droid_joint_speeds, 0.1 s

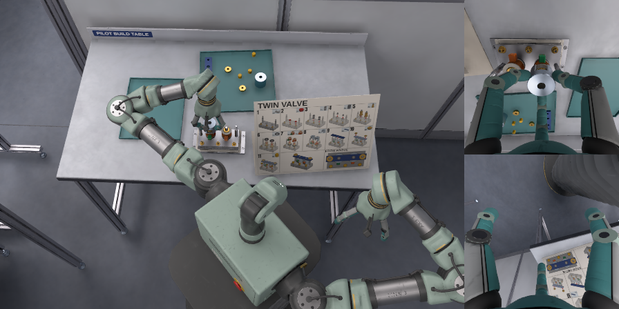R joints 105 37 -77 126 -111 124 139, 355 -140 185, 0 0 -100, 0 100 0, 142, tips 0 -82 147, 71 41 147, -71 41 147. L joints 90 106 -70 137 -123 132 154, 206 457 124, -1 0 -100, -98 18 1, 41, tips 0 28 146, 25 -15 146, -25 -14 146. Torso joints 334. Base. Camera -201 -233 1436, 27 37 -89, 79 -62 -2

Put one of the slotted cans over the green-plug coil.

[0.00, 0.00, 0.00, 0.00, 0.00, 0.00, 0.00, 0.00, 0.000, 0.000, 0.000, 0.000, 0.000, 0.000, 0.000, 0.000, 0.000, 0.00, 0.09, -0.39, 0.07, -0.01, -0.45, 0.21, 0.81, 0.000, 0.000, 0.000, 0.000, 0.000, 0.000, 0.000, 0.000, 0.000, 0.000, 0.000, 0.000, 0.00]
